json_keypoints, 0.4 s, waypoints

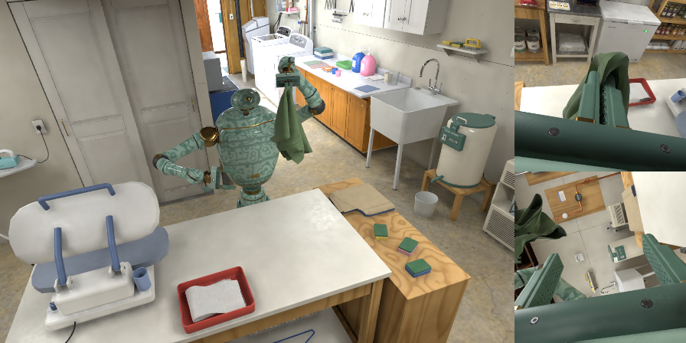R 444 -171 267, 24 95 -19, -6 -18 -98, 90. L 504 121 697, 90 -26 -34, -27 -96 0, 4. Base. Camera 1886 -350 1162, -84 18 -51, 25 96 -8
{"right": {"points": [414.9, -285.5, 289.2, 447.3, -161.5, 321.2, 441.1, -181.1, 212.7]}, "left": {"points": [395.8, 152.1, 738.3, 500.9, 109.6, 697.3, 507.5, 132.8, 697.3]}, "base": [0.0, 0.0, 0.000]}

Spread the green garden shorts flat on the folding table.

{"right": {"points": [414.8, -285.1, 288.9, 447.2, -161.1, 320.8, 441.0, -180.6, 212.3]}, "left": {"points": [395.4, 152.9, 737.0, 501.4, 112.3, 696.9, 506.9, 131.6, 697.0]}, "base": [-0.1, 0.2, 0.000]}
